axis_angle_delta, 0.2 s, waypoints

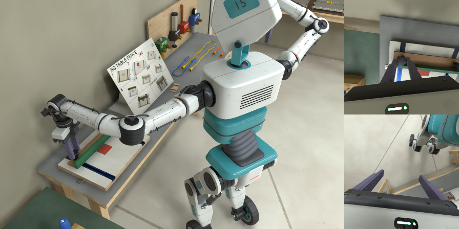R 310 -340 292, -1 0 -100, 0 100 0, 128. L 200 727 82, 1 0 -100, 75 -66 1, 36. Base. Camera -721 755 965, 68 -37 -63, -48 -88 0

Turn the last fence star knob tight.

right position: 0.0 0.0 0.0
left position: 0.0 0.0 0.0; rotation: 0.01 0.08 1.00 0.1; gripper: 5.1
base: 0.0 0.0 0.0
